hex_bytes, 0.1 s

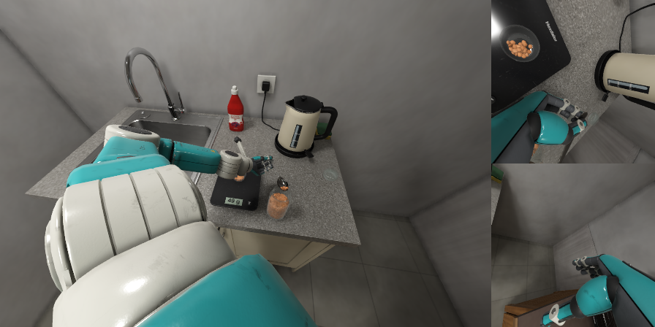R 398 124 -48, 0 100 1, 84 0 54, 63, tips 10 -8 81, 14 69 82, 3 70 83, -8 70 80, -19 69 68. L 77 391 352, 93 -2 37, 8 -96 -25, 0, tips 11 -26 81, 14 -35 83, 3 -33 83, -9 -28 80, -17 -30 72. Head 54 49. Camera 542, 0 76 65, 100 0 0

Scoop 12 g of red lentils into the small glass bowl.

800800800800800800000800800800800800800800800800800800800800800800800800800800800800FFF800800800800800800800800800800800800800800800800800
